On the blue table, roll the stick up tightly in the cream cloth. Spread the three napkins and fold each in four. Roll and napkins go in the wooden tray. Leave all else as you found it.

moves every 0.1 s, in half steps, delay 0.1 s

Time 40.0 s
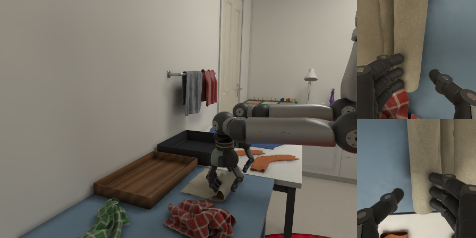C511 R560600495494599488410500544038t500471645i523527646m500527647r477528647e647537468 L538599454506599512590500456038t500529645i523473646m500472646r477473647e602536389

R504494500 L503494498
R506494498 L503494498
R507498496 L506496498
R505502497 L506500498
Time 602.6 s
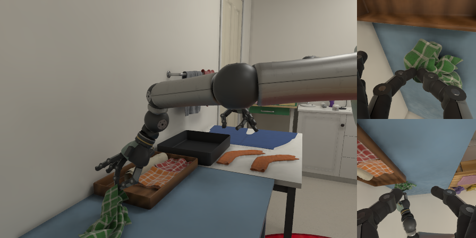C511 R554558510458571443581500441043t500469645i523601631m500530647r477603629e660496560 L453584431452587494575537445000t500509646i523421645m500493649r477413641e529507376

L525460472504512481500i500501500
L525460474504512481500
L522472479503510485500
L517480484502506489500
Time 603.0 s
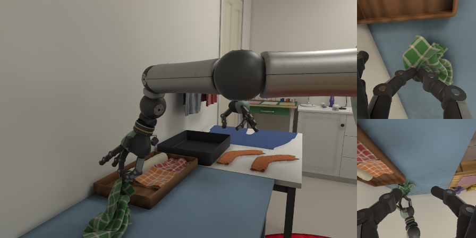C511 R554558510459571443581499441043t500469645i523601631m500530647r477603629e660495560 L458576426463593500574529439000t500509646i523423645m500493649r477413641e528502368

L510490492501504494500e500486502
Le498488509
hold
hold
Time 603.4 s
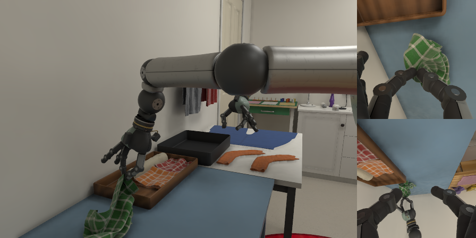C511 R554558510458571443581499441043t500469645i523601631m500530647r477603629e660495560 L459575425466594501573527438000t500509646i523422645m500493649r477413641e528500367

hold
hold
hold
hold
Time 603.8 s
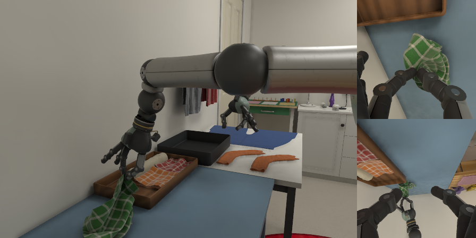C511 R554558510459571443581499441043t500469645i523601631m500530647r477603629e660495560 L459575425466594501573527438000t500509646i523422645m500493649r477413641e528500367

hold
hold
hold
L507490492502508498500e501486494
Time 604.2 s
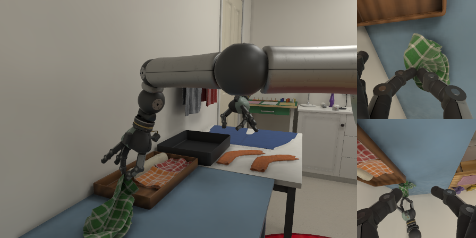C511 R554558510459571443581499441043t500469645i523601631m500530647r477603629e660495560 L459575425466594501573527438000t500509646i523422645m500493649r477413641e528500367

L511476483501516496500e502472479
L515462474499524494500e504462471
L520454471498532492500e504452472
L522452471500534490500e508444472
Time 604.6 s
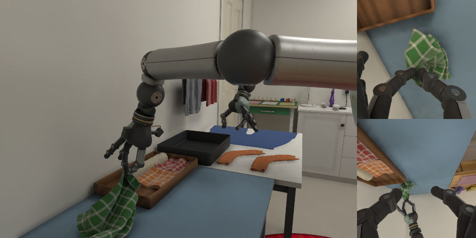C511 R554558510459571443581499441043t500469645i523601631m500530647r477603629e660495560 L462567421471595506562524425000t500509646i523422645m500493649r477413641e529493360

L520452471500534490500e511444475
L521454473498534490500e512450481
L522456477498534490500e512454489
L523458481498534490500e513458493
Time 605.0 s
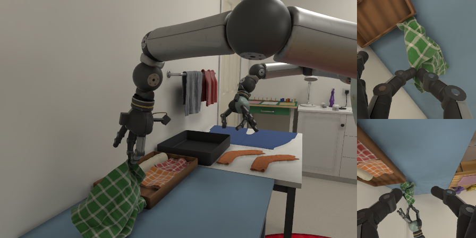C511 R554558510459571443581499441043t500469645i523601631m500530647r477603629e660495560 L466557415480597512542519411000t500509646i523422645m500493649r477413641e532481353

L523460483498534492500e512458499
L523462485498534492500e513456503
L524462487497536495500e514454507
L525464491495536497500e515456511
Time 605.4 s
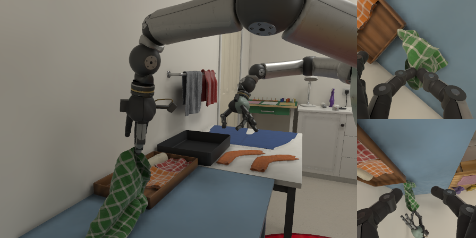C511 R554558510459571443581499441043t500469645i523601631m500530647r477603629e660495559 L471548412489598514518516403000t500509646i523422645m500493649r477413641e535472352

L527466492493536497500m500522488
L527466492493534497500
L527468494495534497500
L527468494496536499500
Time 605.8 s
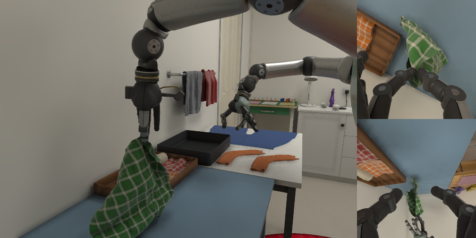C511 R554558510459571443581499441043t500469645i523601631m500530647r477603629e660495560 L477541411494599513491512401000t500509646i523422645m500493649r477413641e537465352

L527470494496536499500e514464517
L526470497495534497500e518458525
L526470499493534497500
L527472500493534497500
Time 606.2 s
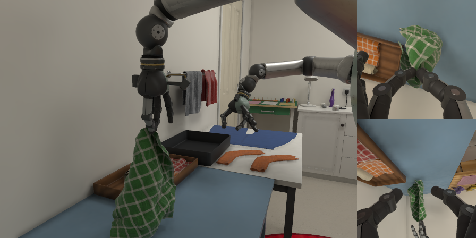C511 R554558510459571443581499441043t500469645i523601631m500530647r477603629e660495559 L482533410499600510465508407000t500509646i523422645m500493649r477413641e541458355

L526474499495536497500
L524476499495536497500
L523478501496534499500e516468529
L521480504496534499500e523462530
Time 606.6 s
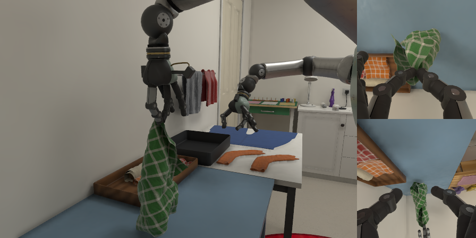C511 R554558510459571443581499441043t500469645i523601631m500530647r477603629e660495559 L487528410502600506441506419000t500509646i523422645m500493649r477413641e544452358

L523478503496536499500
L524480505498536500500
L522482508500534502500
L522482510500534502500
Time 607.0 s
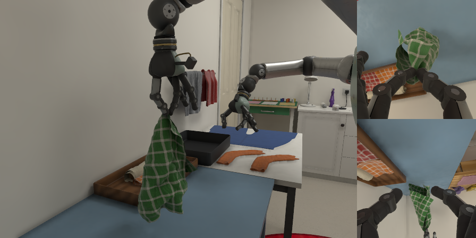C511 R554558510459571443581499441043t500469645i523601631m500530647r477603629e660495559 L492523412503600503422504438000t500509646i523422645m500493649r477413641e548446360

L523480513498536502500
L526482515498536500500
L526482517500534500500
L525484519500534502500
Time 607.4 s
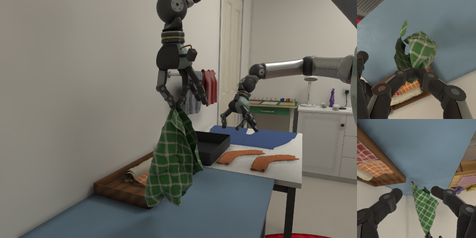C511 R554558510459571443581499441043t500469645i523601631m500530647r477603629e660495559 L497519415503600502408503462000t500509646i523422645m500493649r477413641e551442362

L525484519500536502500
L525484521500536502500e521480522
L525488521500534502500e519482523
L525488523500536502500e510488520
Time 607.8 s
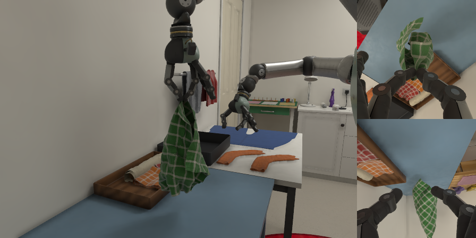C511 R554558510459571443581499441043t500469645i523601631m500530647r477603629e660495559 L502515421502600501401502488000t500508646i523422645m500493649r477413641e556438365

L525488523500536502500e508490519
L525490523500536502500
L523492522500536500500
L521492522500536500500
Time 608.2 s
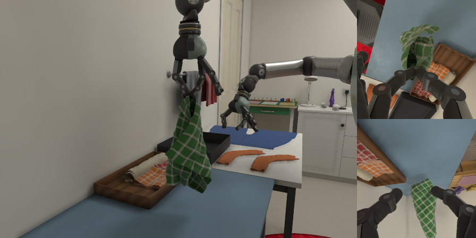C511 R554558510459571443581499441043t500469645i523601631m500530647r477603629e660495559 L507512426501600500401501516000t500508646i523422645m500493649r477413641e558436368

L521494522500534502500
L521496520500534502500
L521498520500536500500
L521498520500536500500
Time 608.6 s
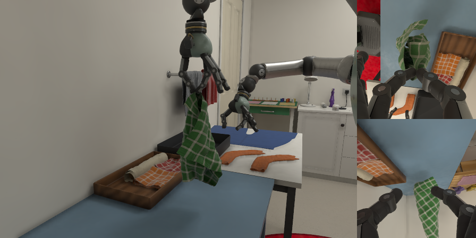C511 R554558510459571443581499441043t500469645i523601631m500530647r477603629e660495559 L511511432500600500409500542000t500508646i523422645m500493649r477413641e561434371

L521498522500534500500
L519496523500536500500e500502520
L519498523502536500500
L519498523502534500500
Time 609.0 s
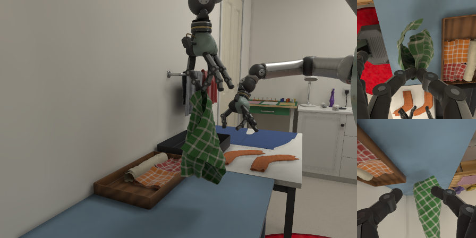C511 R554558510458571443581499441043t500469645i523601631m500530647r477603629e660495559 L515510437500600500424500565000t500508646i523422645m500493649r477413641e561433374

L519498521500534500500
L521498522500536500500
L521498524500536500500e500502520
L519498524502536500500e498504521
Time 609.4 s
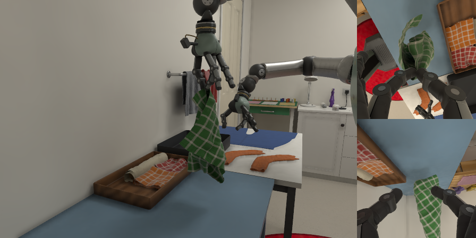C511 R554558510458571443581499441043t500469645i523601631m500530647r477603629e660495559 L520509443500600499445500583000t500508646i523422645m500493649r477413641e563432378

L517502523502534500500
L517502523500534500500
L517500523500534500500
L514500517500526502500e500504520
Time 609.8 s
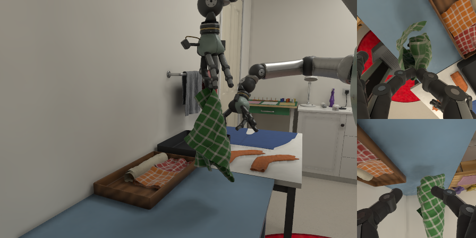C511 R554558510459571443581499441043t500469645i523601631m500530647r477603629e660495559 L523509449500600500469501595000t500508646i523422645m500492649r477413641e565432382

L508500509500516502500e494508511
L502502502502508500500
hold
hold
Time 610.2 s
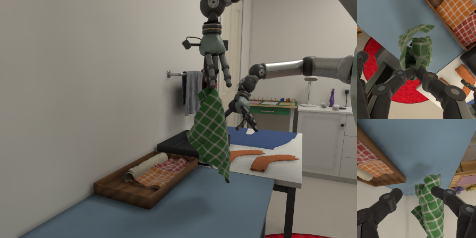C511 R554558510459571443581499441043t500469645i523601631m500530647r477603629e660495559 L524509451500600500476500597000t500508646i523422645m500492649r477413641e564433382

hold
hold
hold
hold
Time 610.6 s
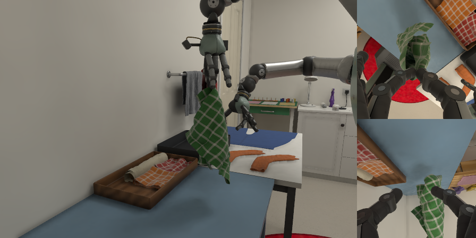C511 R554558510458571443581499441043t500469645i523601631m500530647r477603629e660495559 L524509451500600500476500597000t500508646i523422645m500492649r477413641e564433382

hold
hold
hold
hold
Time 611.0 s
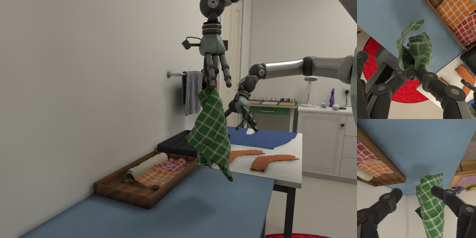C511 R554558510459571443581499441043t500469645i523601631m500530647r477603629e660495559 L524509451500600500476500597000t500508646i523422645m500492649r477413641e564433382

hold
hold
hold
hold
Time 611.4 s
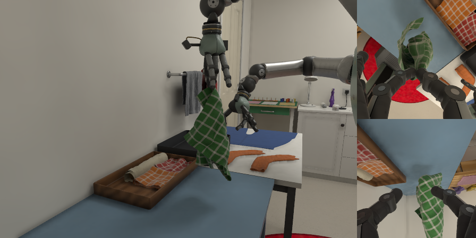C511 R554558510459571443581499441043t500469645i523601631m500530647r477603629e660495559 L524509451500600500476500597000t500508646i523422645m500492649r477413641e564433382

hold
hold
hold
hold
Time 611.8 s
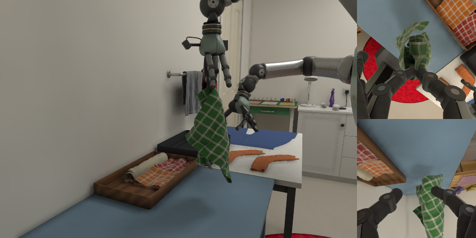C511 R554558510459571443581499441043t500469645i523601631m500530647r477603629e660495559 L524509451500600500476500597000t500508646i523422645m500492649r477413641e564433382

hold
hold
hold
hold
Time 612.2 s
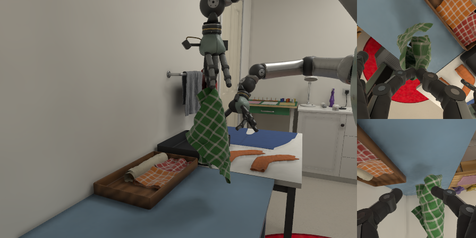C511 R554558510459571443581499441043t500469645i523601631m500530647r477603629e660495559 L524509451500600500476500597000t500508646i523422645m500492649r477413641e564433382

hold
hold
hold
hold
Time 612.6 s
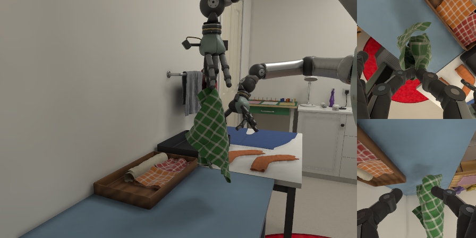C511 R554558510459571443581499441043t500469645i523601631m500530647r477603629e660495559 L524509451500600500476500597000t500508646i523422645m500492649r477413641e564433382

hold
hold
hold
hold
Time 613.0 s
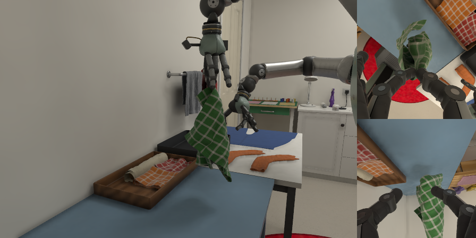C511 R554558510459571443581499441043t500469645i523601631m500530647r477603629e660495559 L524509451500600500476500597000t500508646i523422645m500492649r477413641e564433382

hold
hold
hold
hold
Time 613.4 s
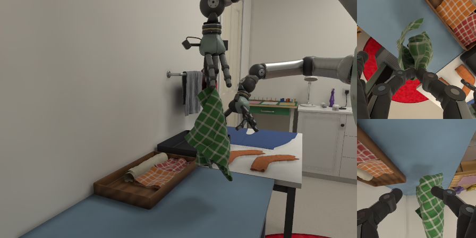C511 R554558510459571443581499441043t500469645i523601631m500530647r477603629e660495559 L524509451500600500476500597000t500508646i523422645m500492649r477413641e564433382

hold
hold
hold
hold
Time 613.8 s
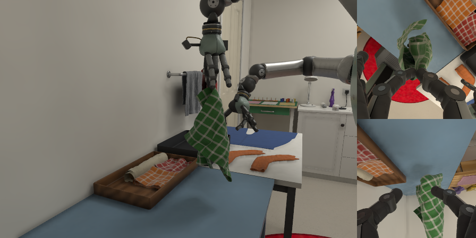C511 R554558510459571443581499441043t500469645i523601631m500530647r477603629e660495559 L524509451500600500476500597000t500508646i523422645m500492649r477413641e564433382

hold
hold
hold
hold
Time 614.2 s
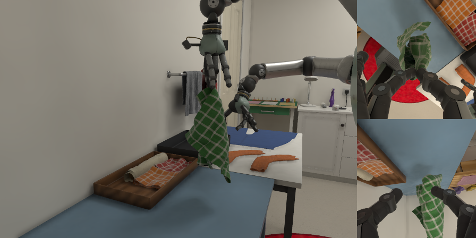C511 R554558510459571443581499441043t500469645i523601631m500530647r477603629e660495559 L524509451500600500476500597000t500508646i523422645m500492649r477413641e564433382

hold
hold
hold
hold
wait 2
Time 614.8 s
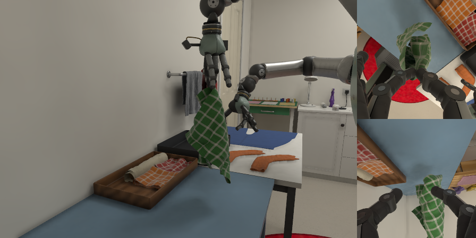C511 R554558510459571443581499441043t500469645i523601631m500530647r477603629e660495559 L524509451500600500476500597000t500508646i523422645m500492649r477413641e564433382

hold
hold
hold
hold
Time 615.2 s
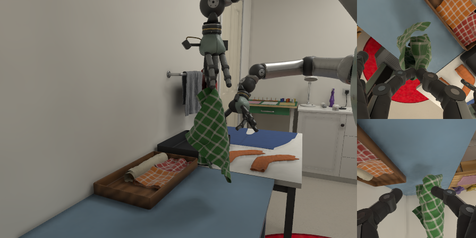C511 R554558510459571443581499441043t500469645i523601631m500530647r477603629e660495559 L524509451500600500476500597000t500508646i523422645m500492649r477413641e564433382

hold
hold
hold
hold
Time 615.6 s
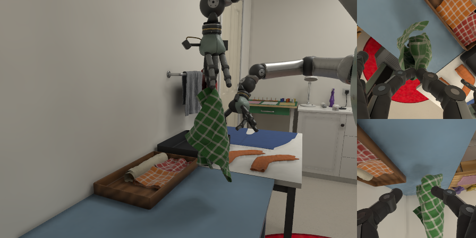C511 R554558510459571443581499441043t500469645i523601631m500530647r477603629e660495559 L524509451500600500476500597000t500508646i523422645m500492649r477413641e564433382

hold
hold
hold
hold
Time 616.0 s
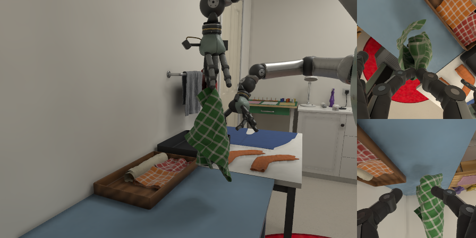C511 R554558510459571443581499441043t500469645i523601631m500530647r477603629e660495559 L524509451500600500476500597000t500508646i523422645m500492649r477413641e564433382

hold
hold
R498498492497496503500 L505502495500504500500
R495496485493494504500 L509502492500510500500
R491496477491492504500 L512502491500518500500
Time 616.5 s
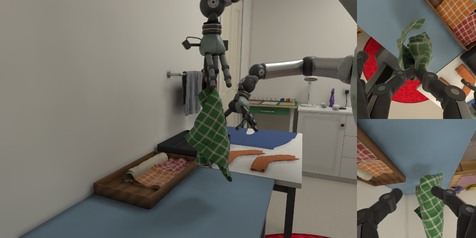C511 R554558509459569441582499442043t500469645i523601631m500530647r477603629e659496559 L524509450500600500479500598000t500508646i523422645m500492649r477413641e564433382

R490496471487490505500 L516502490500522500500
R489494470487490507500 L516502488500522500500
R488494470487490507500 L516500490500524500500
R488494470485490507500 L516500490500524500500e501498496
